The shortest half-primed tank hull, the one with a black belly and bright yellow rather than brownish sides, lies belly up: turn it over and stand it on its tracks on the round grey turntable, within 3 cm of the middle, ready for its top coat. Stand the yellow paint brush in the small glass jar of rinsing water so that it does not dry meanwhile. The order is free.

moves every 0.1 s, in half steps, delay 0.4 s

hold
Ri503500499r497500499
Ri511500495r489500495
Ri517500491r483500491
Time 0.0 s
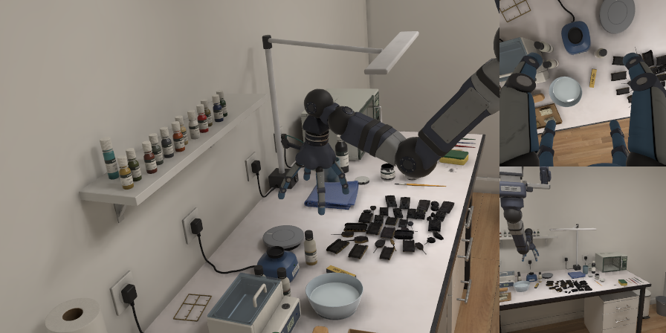C524 R522679600488599509598511514150t500414647i586500647m500586647r414500647e578643556

Ri519500489r481500489
Ri516500489r484500489
Ri512500491r488500491
Ri508500493r492500493
Ri505500496r495500496
hold
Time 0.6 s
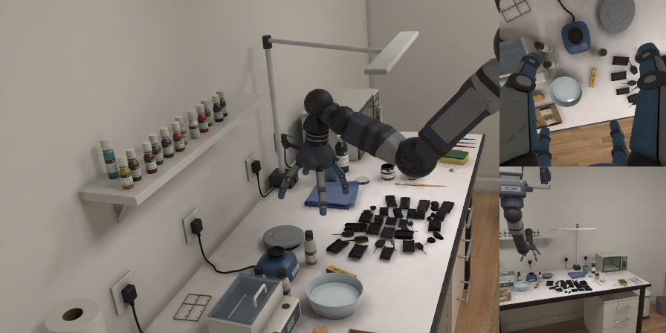C524 R522679600488599509598511514150t500414647i604500637m500586647r396500637e578643556

R499502496500494500500t500504500m500496500
R498508491503486500500t500507500m500493500
R495516483504474499500t500510500m500491500
R493522474506460498500t500510500m500490500
R491528465509448498500t500509500m500490500
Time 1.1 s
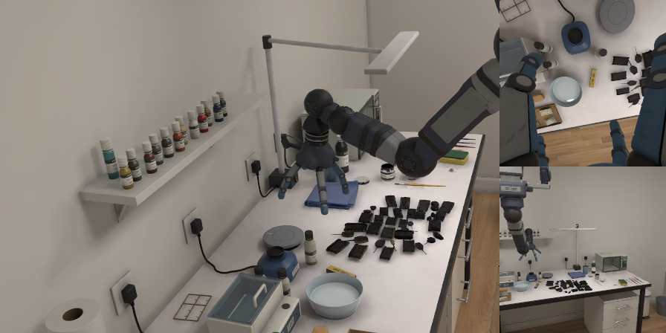C524 R521680600488599509598511516150t500415647i615500629m500585647r385500629e578643556

R491534457510438499500t500507500m500489500
R493536453513432499500t500505500m500489500
R493536453513432499500t500505500m500489500
R494534454511432498500t500506500m500489500
R496532453513432497500t500507500m500489500
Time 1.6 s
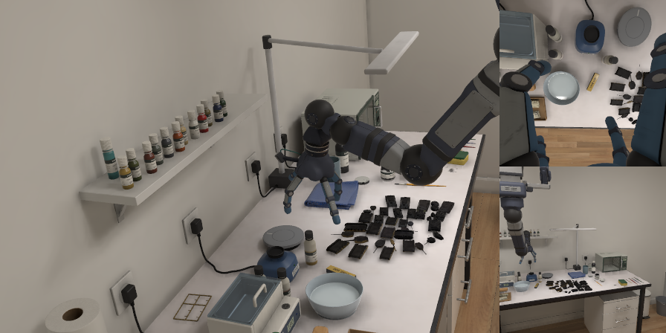C524 R520685594486598510587507548125t500429647i615500629m500570647r385500629e580646552

R499532453514434498500t500508500m500489500
R499532453514434498500t500508500m500489500
R502530453514432498500t500508500m500489496
R503528452516432500500t500507500m500488492
R507528454516434500500t500508499m500489488
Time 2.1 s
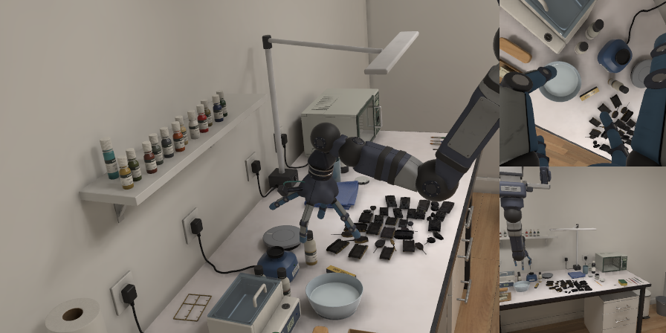C524 R518694581481597511540497592098t500439647i615500629m500554647r385500629e586652543

R506526455517434498500t500509499m500489490
R507526454517432498500t500510495m500490494
R510524454517432498500t500511491m500490497
R513524454517434498500t500511489m500491499
R511522455520434498500t500510491
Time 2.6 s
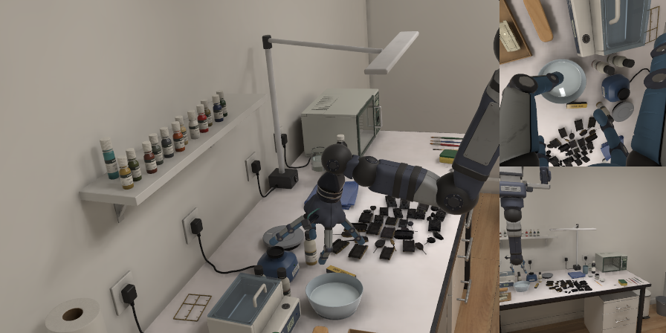C524 R519702568475596512478482596067t500452647i615500629m500535637r385500629e594657535

R513522454520434498500t500509495m500495500
R515520457520434498500t500507498m500495500
R517520456520434498500t500506499
R517520456521434500500t500505500
R520518456523434501500t500505500
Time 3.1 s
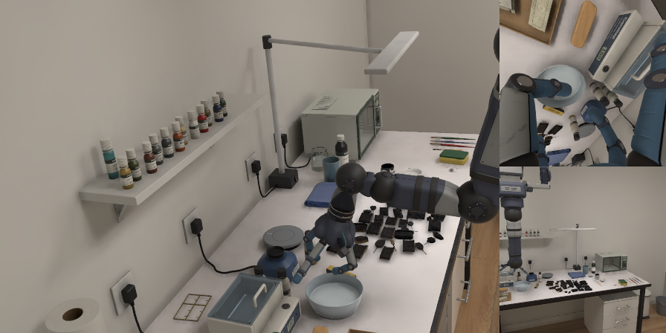C524 R522709555469594510422468554035t500471633i615500629m500522633r385500629e605660529

R521518457524436500500t500505500m500499500
R522516459524436500500t500505500
R522512462525436502500t500501499i499500501m500497498r501500501
R526510463525436502500t500503498i495500504m500493496r505500504
R526510463525434502500t500501500i499500500m500501500r501500500
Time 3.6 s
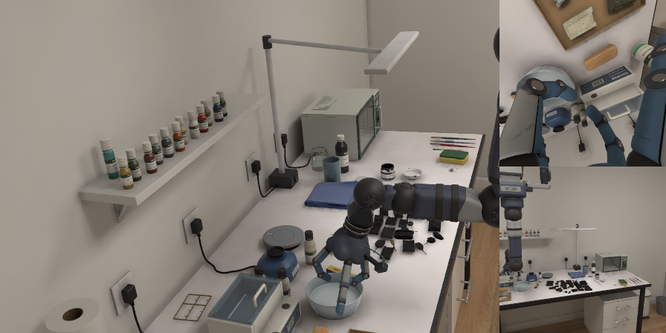C524 R527713544464593507407464497024t500478633i615500629m500518633r385500629e613662525

R526510466525434502500i501500499m500502501r499500499
R528508465525436502500
R528506468524442503500
R524506473521448503500
R518504481515458502500
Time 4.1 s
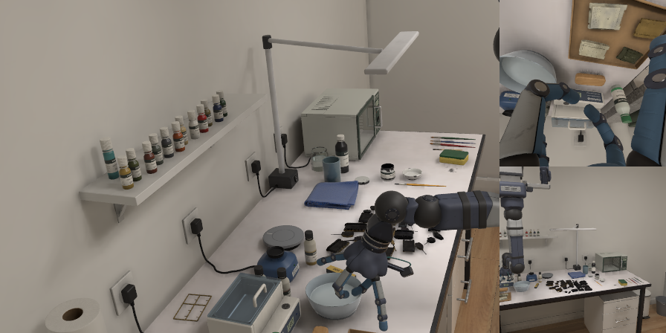C524 R533716534458591505428471436016t500483632i612500631m500515631r388500631e625662523

R512502487510472502500
R506500492506486500500
R502500496
hold
R500502500500500500500
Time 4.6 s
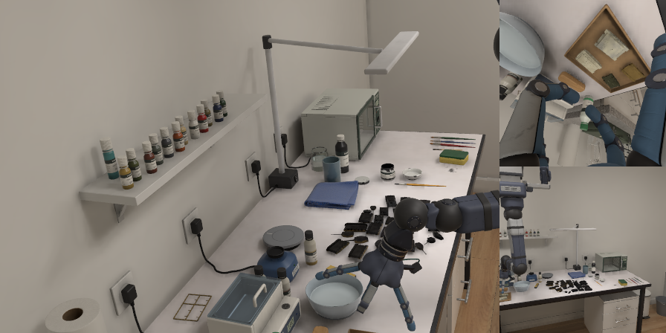C524 R540718527455589502467485407018t500482632i615500629m500517632r385500629e634661523

hold
hold
B501500500
B505500500
B511500500
B517500500
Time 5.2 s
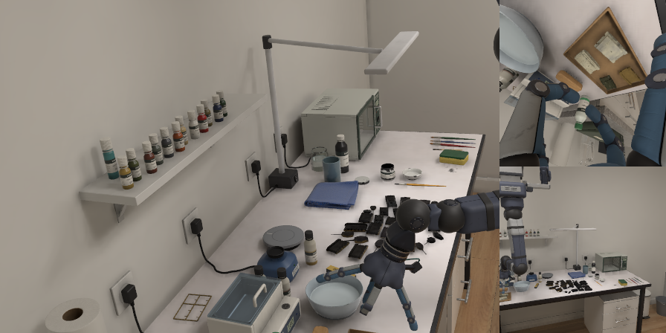C524 R540718526455589501471487405018t500482632i615500629m500517632r385500629e635661523

R501500502 B522499500
B526499500
B531499500
B536499499
B541499499
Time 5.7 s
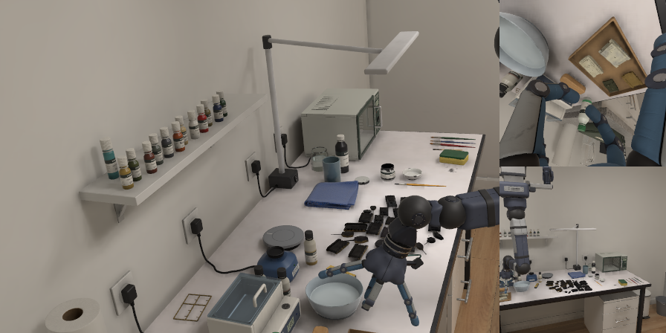C524 R542718531455589501471487405018t500482632i615500629m500517632r385500629e637661527

B545499500
B549499500
B553499499
B557499499
B560499500
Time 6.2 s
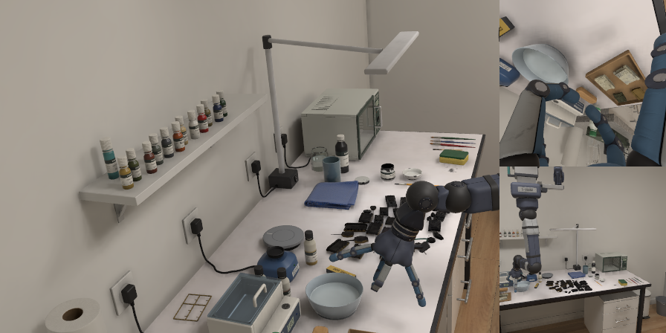C524 R552718551455589502471487405018t500482632i615500629m500517632r385500629e647661547

B563498500
B566498499
B568498499
B570499500
B571499500
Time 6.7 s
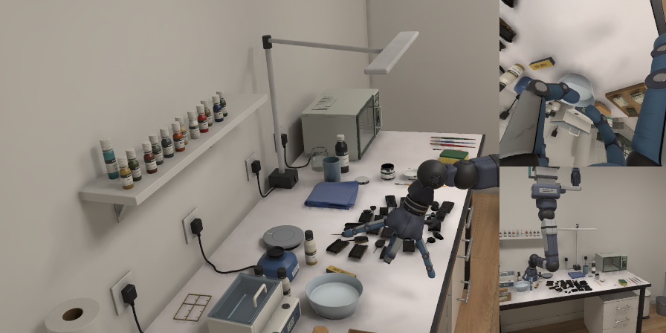C524 R564718576455589502471487405018t500482632i615500629m500517632r385500629e658661570

B572498499
B573498499
B574498499
B574499500
B574499500
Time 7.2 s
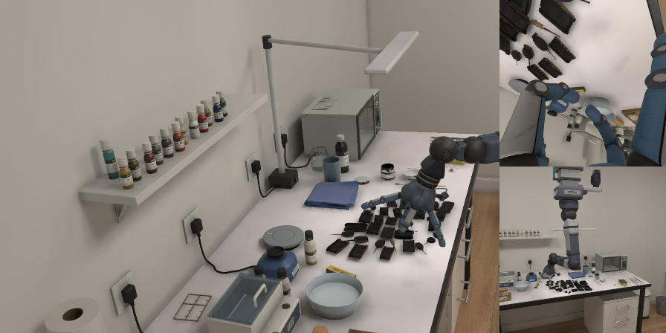C524 R582718614455589502471487405018t500482632i615500629m500517632r385500629e678661611

B573498499
B572498499
B570498499
B569498500
B566498500
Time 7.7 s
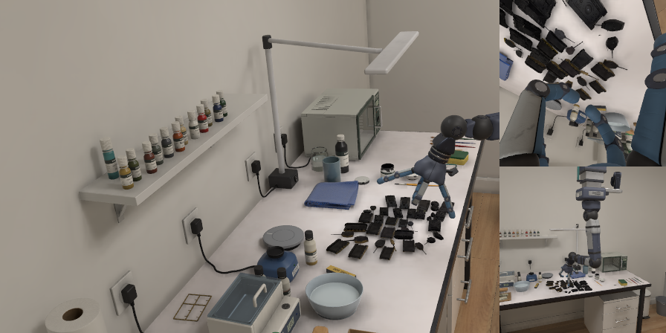C524 R598718647455589502471487405018t500482632i615500629m500517632r385500629e692661640

B564499499
B561499499
B558499500
B554499500
B550499499
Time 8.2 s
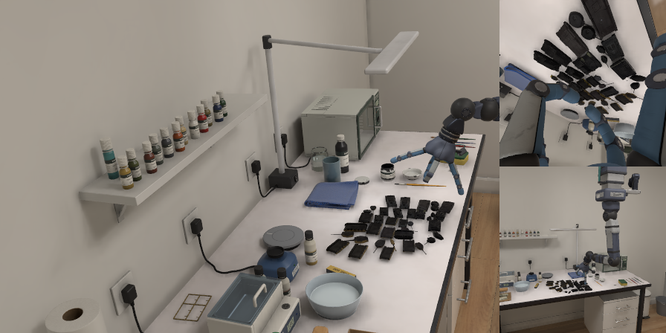C524 R615718681455589502470487405018t500482632i615500629m500517632r385500629e709661674

B546499499
B542499500
B537499500
B532499500
B528499500
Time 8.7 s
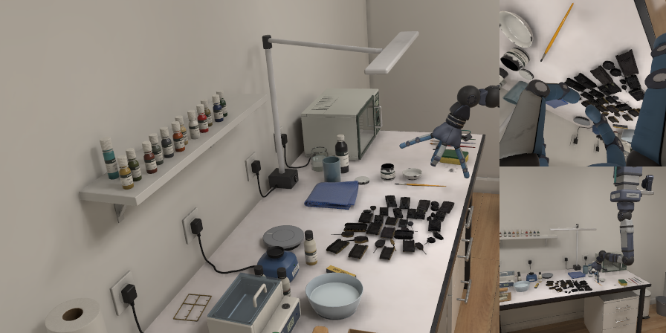C524 R628718708455589502470487405018t500482632i615500629m500517632r385500629e723661702

B523499500
B518500500
B512500500
B507500500
hold
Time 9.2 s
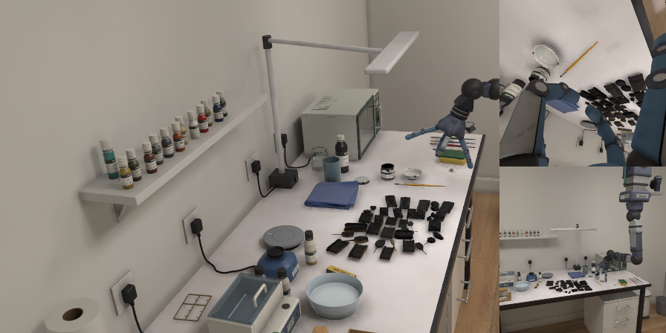C524 R637718725455589502470487405018t500482632i615500629m500517632r385500629e731661719

hold
hold
hold
R496512501500500494500
R490528501501500489500
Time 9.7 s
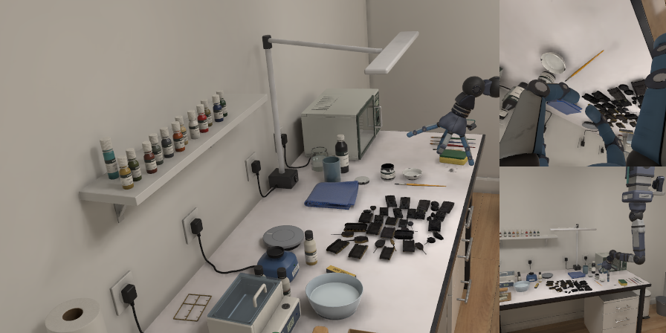C524 R639718729455589502470487405018t500482632i615500629m500517632r385500629e734661725

R482548500500500479500
R480566502499500466500
R473572503498498459500
R477568502499498457500
R483550502499500463500
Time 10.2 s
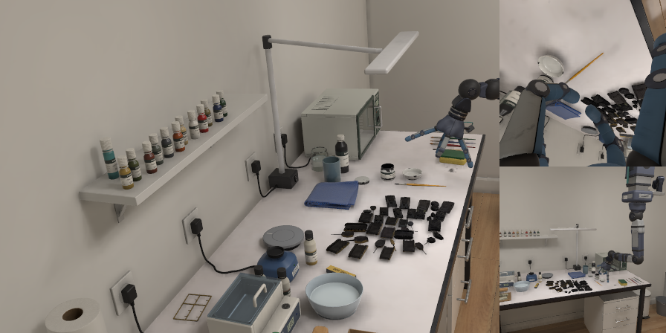C524 R637723729460592502469489405018t500482632i615500629m500517632r385500629e731661725

R490530498500500473500
R496514501501500486500
R499504499499500496500
hold
hold
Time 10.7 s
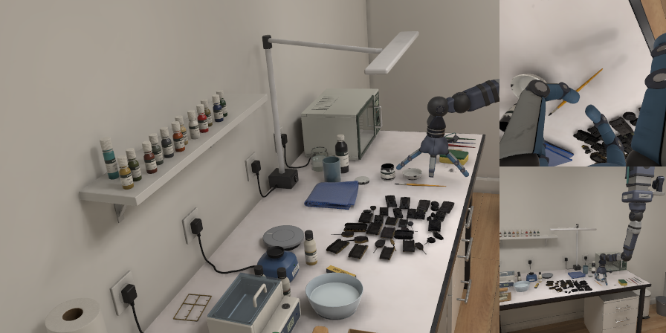C524 R633740729494600501468499405018t500482632i614500629m500517632r386500629e703661726

R504506499
R510516499
R516526497500498500500
R517534495
R514534495
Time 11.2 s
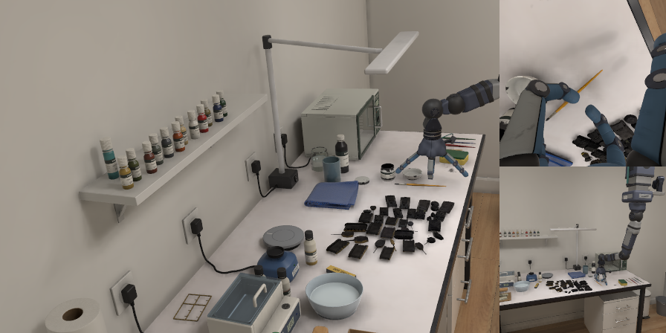C524 R632741729497600501468500405018t500482632i614500629m500517632r386500629e698659726

R509528498
R504522499
R503518500
R500514500
R499510501m500501501
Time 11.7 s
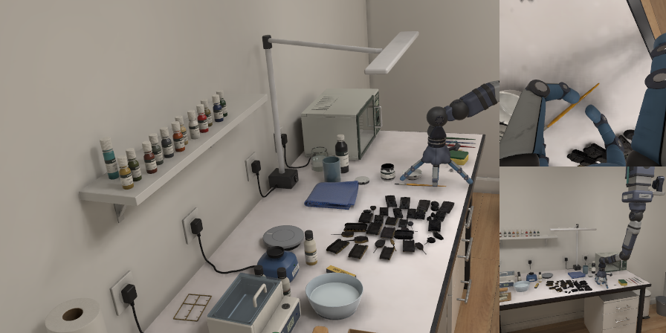C524 R636748728498600501469500405018t500482632i614500629m500517632r386500629e699660726

R500510500t500499502
Rt500499501i499500501m499500501
Rt500501500i495500504m499497499r504500504
Rt500503499i494500505m499494497r506500505
Rt500504499m499493497
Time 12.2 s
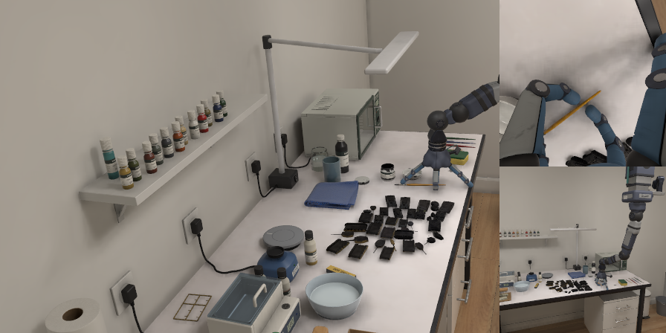C524 R636751728497600501469500405016t500484631i615500628m501516631r385500629e698659726

Rt500506498m500491495r506500505
R503506500t500505498m500492496r506500505
Rt500505498m500493497
Rt500504499
Rt500505499m500494498
Rt500505498m500493496
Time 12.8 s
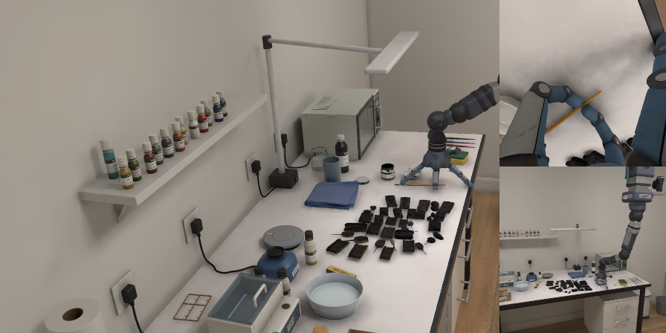C524 R636752728497600501469500405001t500490628i616500628m500507626r386500629e698659726

Rm500492496
Rt500505497m500491495
hold
Rt500506497m500491494
R503506500
R503496500t500504498m500492494
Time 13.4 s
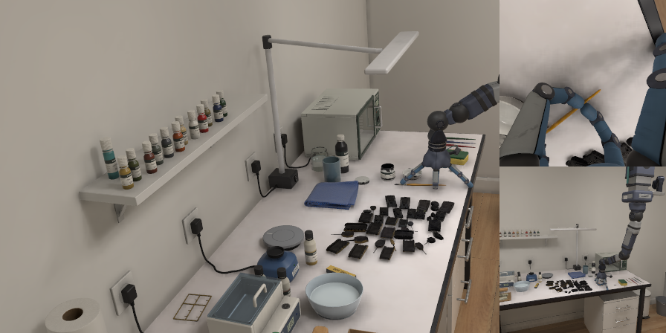C524 R636752728497600501469500405000t500491629i616500628m500506628r386500629e698659726

R503486500t500503499m500493495
R503480500i494500505m500494495r506500505
R500478500i494500505r506500505
R500474500t500502499i494500505r506500505
R497470500t500503499i493500505r507500505
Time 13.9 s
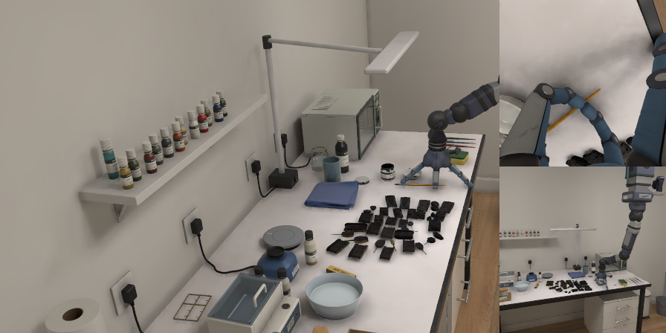C524 R637751728497600501469500405000t500492630i613500630m500506629r388500632e699660726

R500472500i493500504m500494496r506500504
R500474500i493500504
R503484500i493500504m500493495r504500502
Ri493500504r504500502
R500500500i493500504r504500502
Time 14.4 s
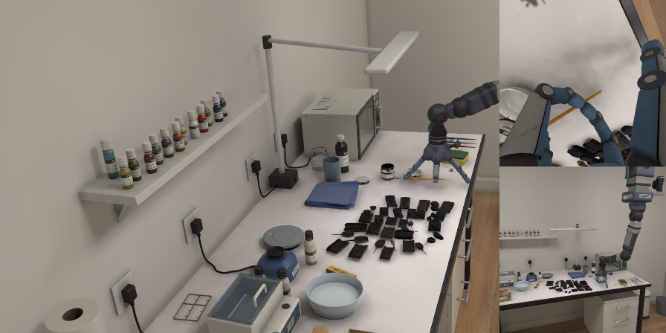C524 R637744728497600501469500405000t500492630i605500637m500506629r396500638e702660726

Ri494500503r505500502
hold
Rr505500502
R503496500501500504500r504500502
R508488500499500511500
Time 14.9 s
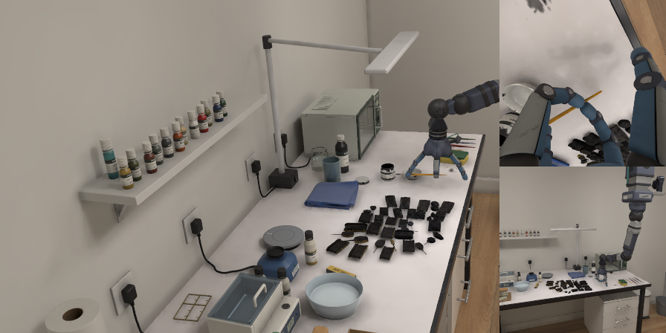C524 R637741728498600501469500405000t500492631i593500644m500506630r403500642e703660726

R518472500500500521500
R527454500501500531500
R534438496499502538500
R534424499499506541500
R526426498495516537500
